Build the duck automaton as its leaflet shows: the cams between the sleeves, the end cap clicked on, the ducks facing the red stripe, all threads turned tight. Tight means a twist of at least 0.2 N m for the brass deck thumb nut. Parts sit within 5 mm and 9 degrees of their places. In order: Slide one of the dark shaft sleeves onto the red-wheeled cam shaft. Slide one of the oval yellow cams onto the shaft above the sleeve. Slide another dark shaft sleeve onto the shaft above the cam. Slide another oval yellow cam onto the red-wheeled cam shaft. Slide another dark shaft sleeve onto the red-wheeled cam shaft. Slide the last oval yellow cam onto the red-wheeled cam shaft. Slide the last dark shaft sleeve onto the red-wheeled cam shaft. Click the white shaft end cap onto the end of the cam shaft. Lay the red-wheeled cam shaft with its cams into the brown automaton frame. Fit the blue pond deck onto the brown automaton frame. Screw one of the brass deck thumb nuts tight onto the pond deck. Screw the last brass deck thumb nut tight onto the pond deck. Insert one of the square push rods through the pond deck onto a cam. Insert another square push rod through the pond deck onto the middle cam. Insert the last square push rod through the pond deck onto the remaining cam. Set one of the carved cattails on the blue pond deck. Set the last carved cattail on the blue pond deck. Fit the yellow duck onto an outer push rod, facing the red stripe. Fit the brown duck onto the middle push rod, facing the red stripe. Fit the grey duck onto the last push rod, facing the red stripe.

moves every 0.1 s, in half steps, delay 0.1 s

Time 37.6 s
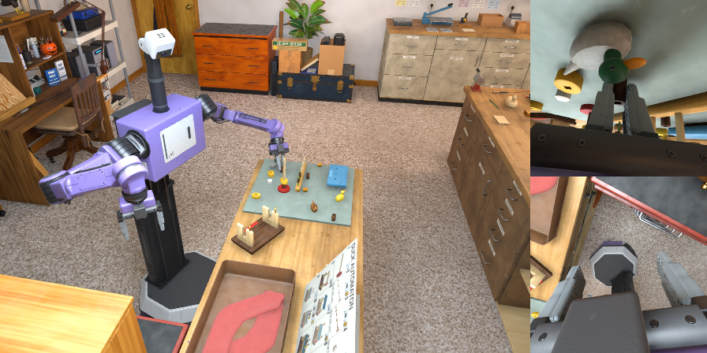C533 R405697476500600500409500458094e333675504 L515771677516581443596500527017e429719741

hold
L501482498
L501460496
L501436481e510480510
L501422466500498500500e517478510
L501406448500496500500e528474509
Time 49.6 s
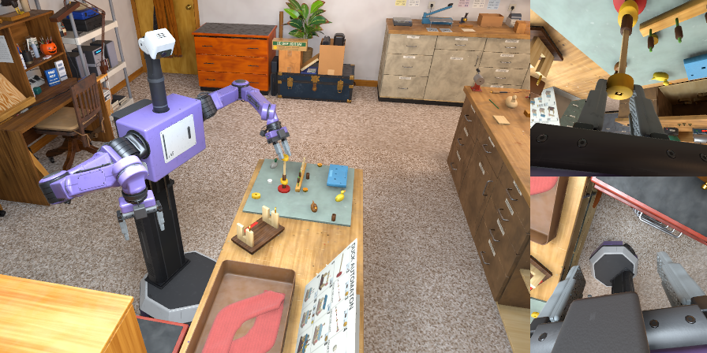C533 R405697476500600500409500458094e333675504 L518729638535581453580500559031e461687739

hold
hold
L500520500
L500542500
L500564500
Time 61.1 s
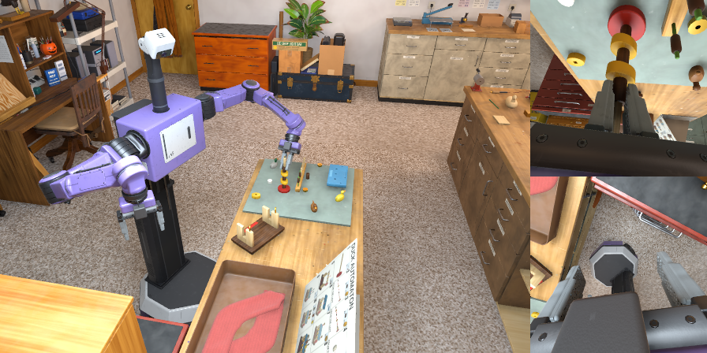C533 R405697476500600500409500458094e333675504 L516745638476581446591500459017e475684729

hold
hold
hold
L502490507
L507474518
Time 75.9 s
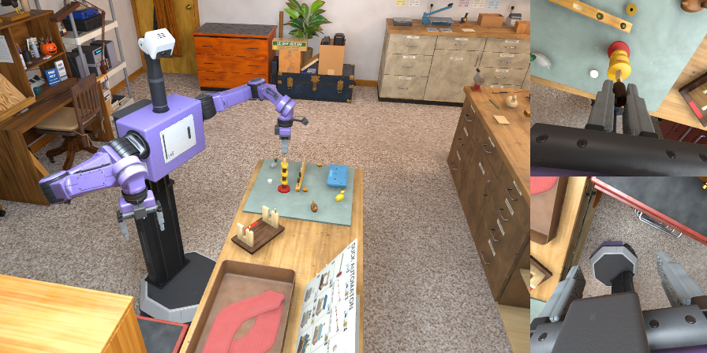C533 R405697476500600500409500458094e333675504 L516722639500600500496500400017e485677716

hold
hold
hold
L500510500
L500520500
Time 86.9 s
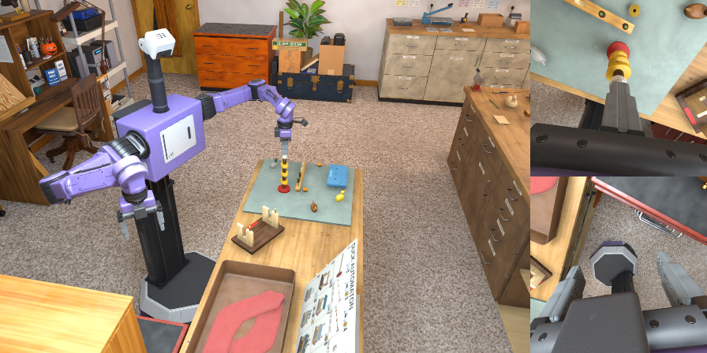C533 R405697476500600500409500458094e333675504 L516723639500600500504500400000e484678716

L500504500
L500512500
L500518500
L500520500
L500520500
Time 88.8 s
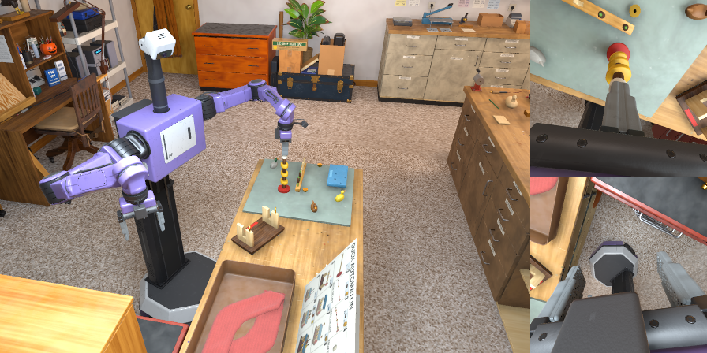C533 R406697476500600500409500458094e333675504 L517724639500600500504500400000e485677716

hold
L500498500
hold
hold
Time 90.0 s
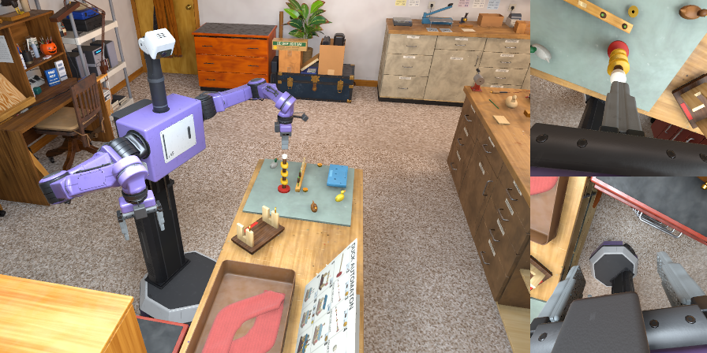C533 R405697476500600500409500458094e333675504 L517717639500600500504500400000e485676716

hold
B501500495
B505500482
R498500499 B511500463
R498502496 L501502496 B516499447
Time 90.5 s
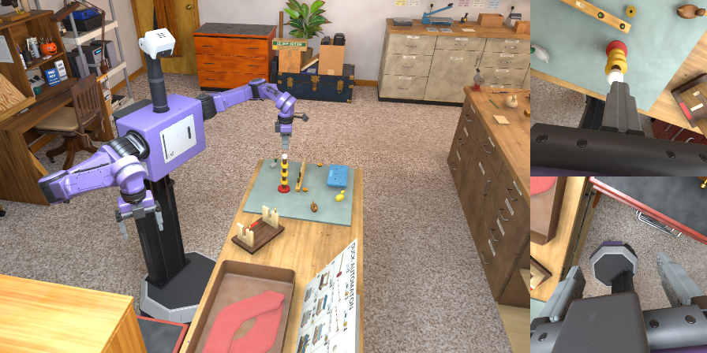C533 R401697475500600500408500461094e329675505 L518717635501600499501499400000e490676710

L502502491 B518499437
B518499437
R497500500 B516499445
B512499458
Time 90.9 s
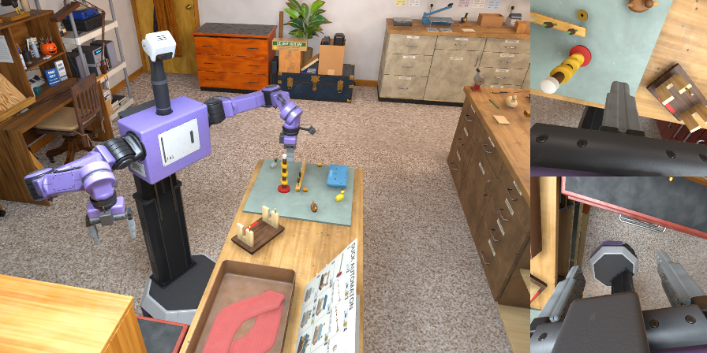C533 R380697468500600500403500477094e313675512 L522717605500600500484500401000e508676684

B507500477
R502498504
R505498504 L501500506
L501500506
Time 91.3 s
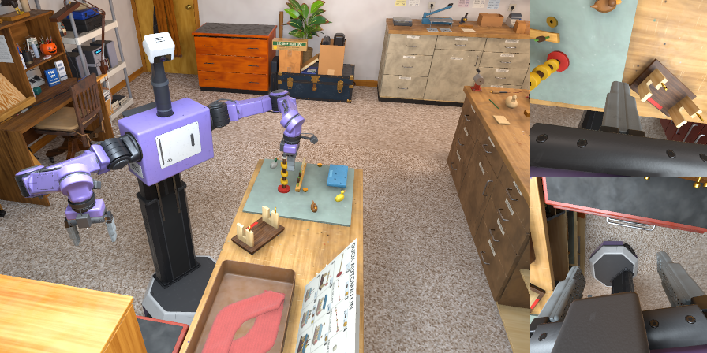C533 R372697467500600500401500483094e310675513 L522717595500600500478500403000e511676678

hold
hold
hold
hold
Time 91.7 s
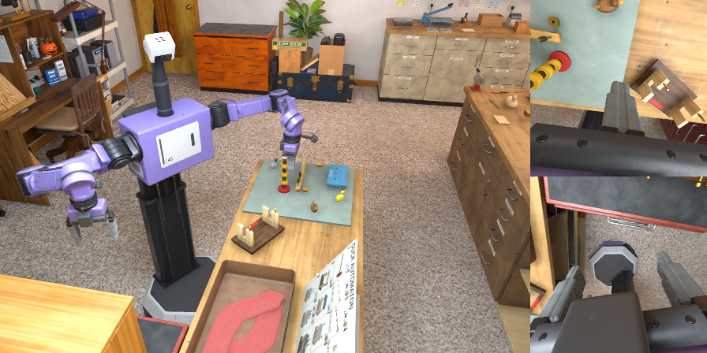C533 R372697468500600500401500483094e310675513 L522717596500600500478500402000e511676678

hold
L486508505498496493540
L471518506496492485540
L457528508496486475540
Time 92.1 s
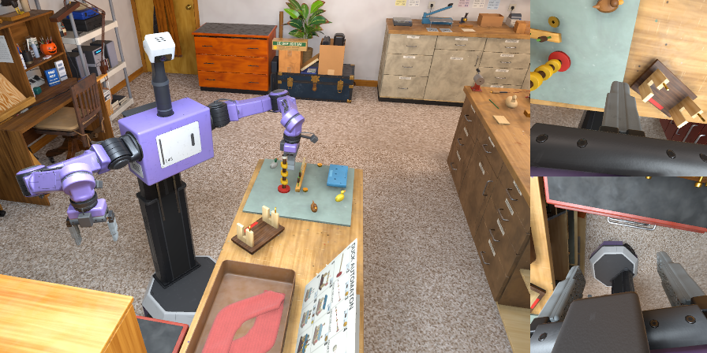C533 R373697468500600500401500483094e310675513 L521718596502600499479500402022e511676680

L452532511497482468525
L455534514496478462500
L461536516496478462500
L467536518497476460500
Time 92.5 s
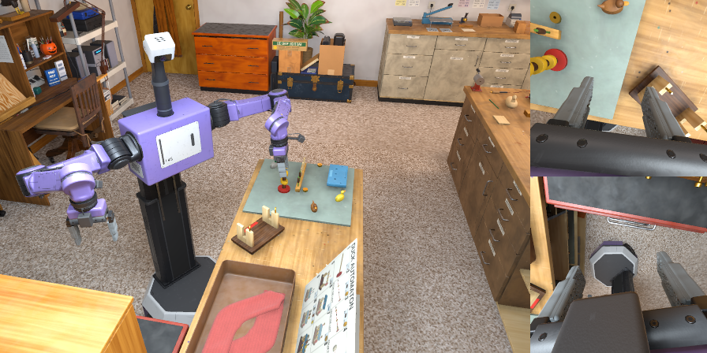C533 R372697468500600500401500483094e310675513 L513723598521598498490500401062e510677683

L470536520499478462500
L475534521500478460500
L478534523501478461500
L482532524503476462500
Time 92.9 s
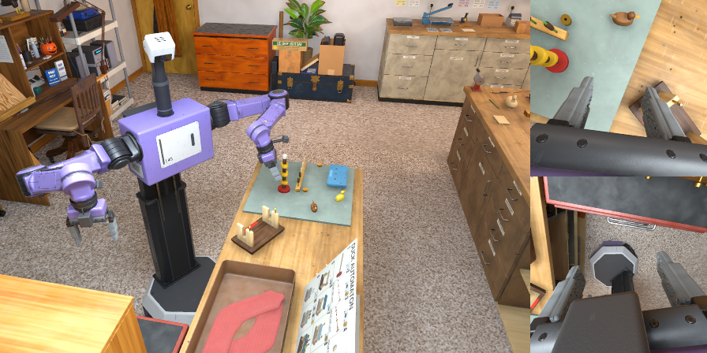C533 R372697468500600500401500483094e310675513 L508729602543590501503500400062e511678680

L485532526504476461500
L487532528506476462500e515496439
L489534529507478460500
L487534530509478462500
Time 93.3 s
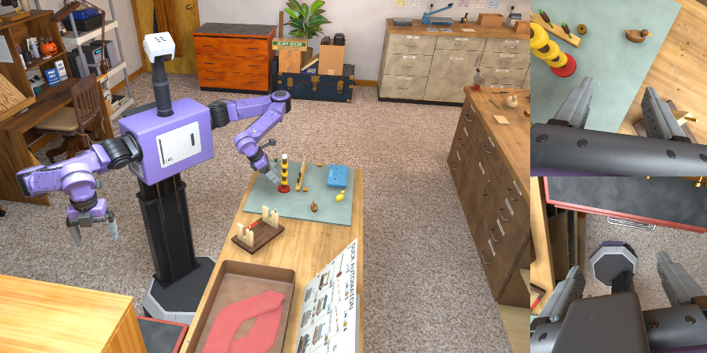C533 R372697468500600500401500483094e310675513 L506735606562578511517500401062e513677671

L489532532509478462500e503446392
L491530536509478462500e491426374
L493528540511476461500e478418359
L495526546513476462500e462428353
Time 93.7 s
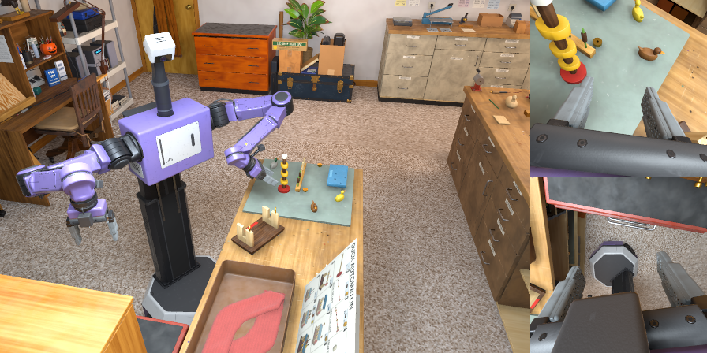C533 R373697468500600500401500483094e310675513 L504741612576561523529500404062e512667651

L497524550515474464500e451444354
L500522557515476464500
L502520564516476465500
L506518569518478466500
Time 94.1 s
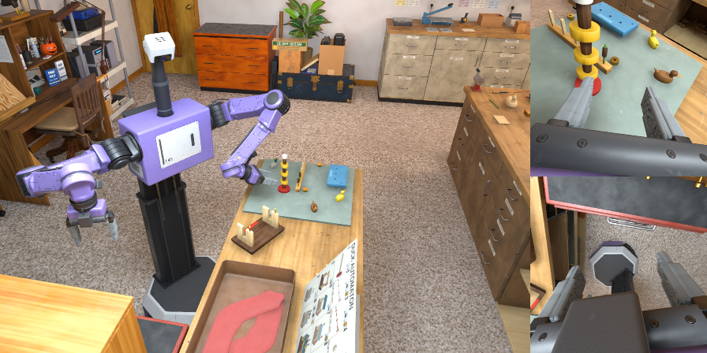C533 R372697467500600500401500483094e310675513 L504745620583541538542500409062e504660628

L510518570517480470500
L518516560514484478500
L523514547508490486500e505524494
L520508527e510512507
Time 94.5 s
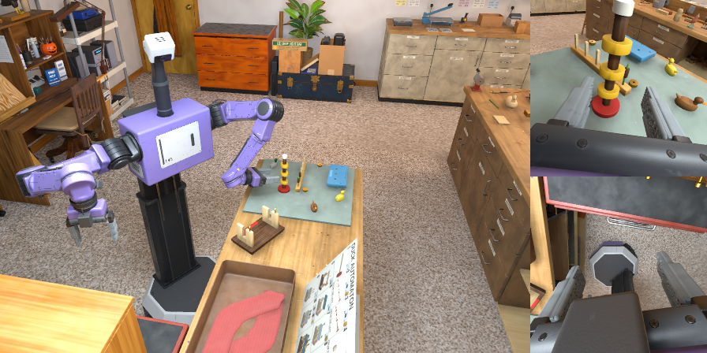C533 R372697467500600500401500483094e310675513 L506748631584522550551500414062e500663618

L512504514501498498500e510508513
Le502500504
hold
hold
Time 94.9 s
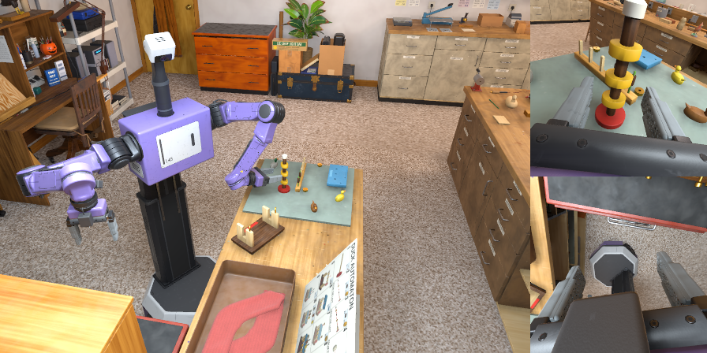C533 R373697468500600500401500483094e310675513 L508748634583521552553500415062e501664619

hold
L517504510
L533508522
L547512530
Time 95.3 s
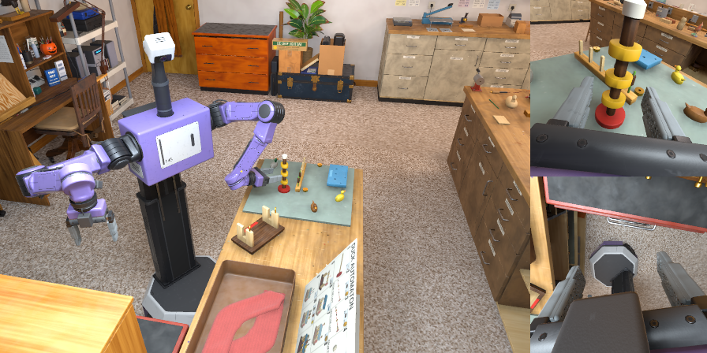C533 R372697467500600500401500483094e310675513 L509749634583521552553500415062e502664622

L551514533e533512559
L546512529
L537510525
L521506515
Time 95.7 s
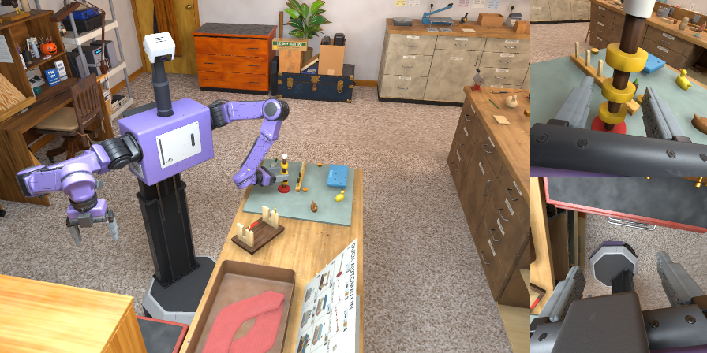C533 R373697468500600500401500483094e310675513 L517751640583521552553500415062e507666631

L510502507
hold
L500500500500500500460
L500500500500500500460
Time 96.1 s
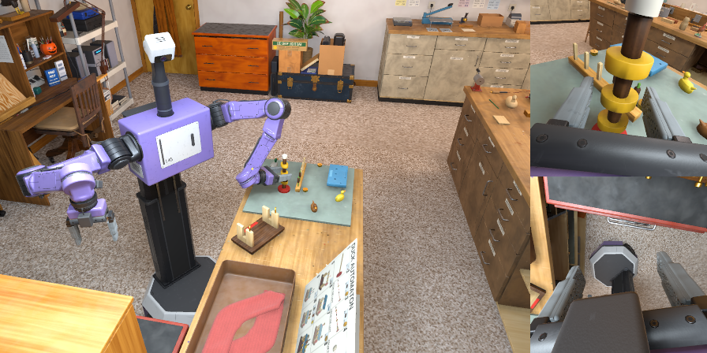C533 R372697468500600500401500483094e310675513 L519751641583521552553500415061e508666632

L500500500500500500460
L500500500500500500490
L500500500500500500490
L500500500500500500490
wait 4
L497482498499498502500
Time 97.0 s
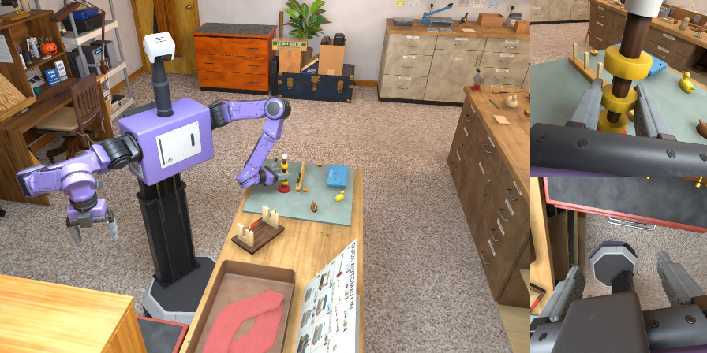C533 R372697468500600500401500483094e310675513 L519751641583521552553500415041e508666632

L492464491498498503500
L475454474492496511500e494452528
L455458454487496520500e495454531
L440464436481494529500e497462535
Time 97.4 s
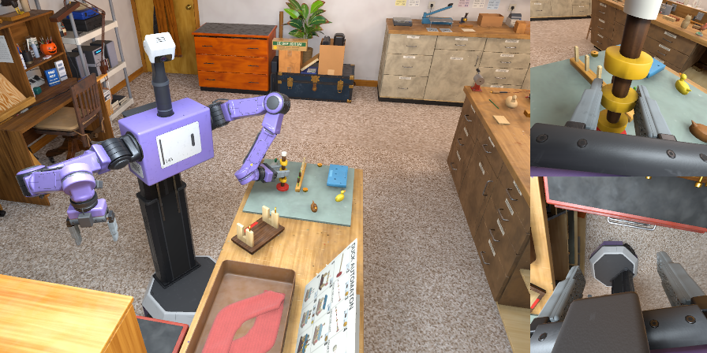C533 R373697468500600500401500483094e310675513 L516745637581527552554500416041e507659636

L437470431478494533500e499470539
L440476430475492537500e502480544
L444482431474492538500e507492548
L448486432471490539500e510502547
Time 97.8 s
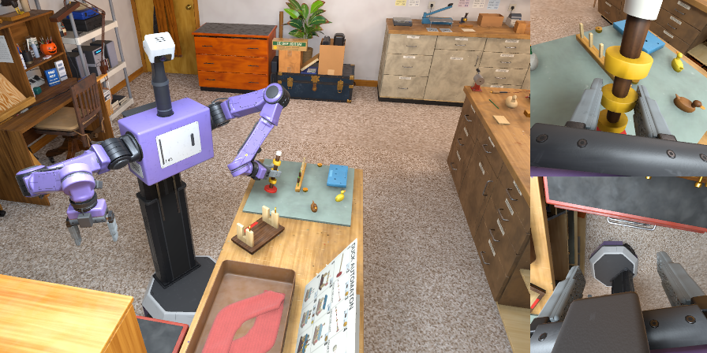C533 R372697468500600500401500483094e310675513 L505741626571550550558500418041e507655643

L452492430471490539500e513514542
L458496429470492537500e512524534
L461500429471492536500e515528531
L465502427471492536500
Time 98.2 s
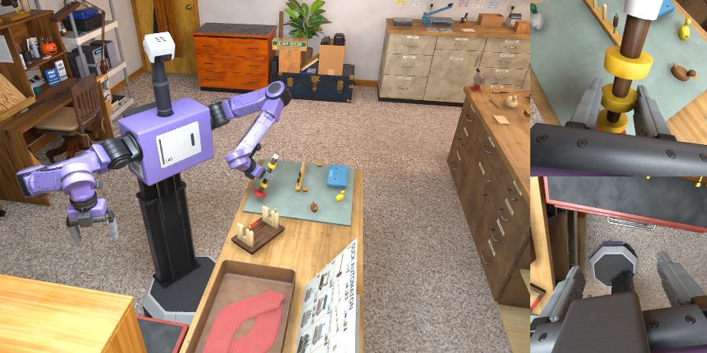C533 R372697468500600500401500483094e310675513 L498739614555571543562500421041e509658649

L465504427471492536500
L469506425470492537500
L472506424468492536500
L474508421468492536500e514544515
